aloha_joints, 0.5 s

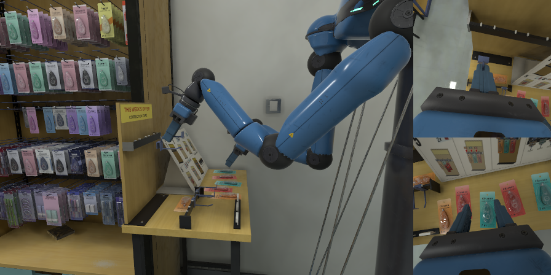R joints 38 -6 122 21 -88 146, 445 -401 117, 57 0 -82, 0 -100 0, 52. L joints -28 35 102 -16 -106 -160, 629 -13 302, 56 1 -83, 0 -100 -1, 3. Torso joints 693. Base. Camera 384 719 410, 15 -98 -14, -99 -15 -2
[-0.496, 0.612, 1.774, -0.286, -1.845, -2.801, 0.03, 0.664, -0.101, 2.130, 0.363, -1.528, 2.554, 0.55, 0.693, 0.000, 0.000, 0.000]

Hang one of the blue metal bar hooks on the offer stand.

[-0.446, 0.785, 1.571, -0.253, -1.813, -2.826, 0.00, 0.665, -0.102, 2.131, 0.364, -1.528, 2.553, 0.55, 0.693, 0.000, 0.000, 0.000]
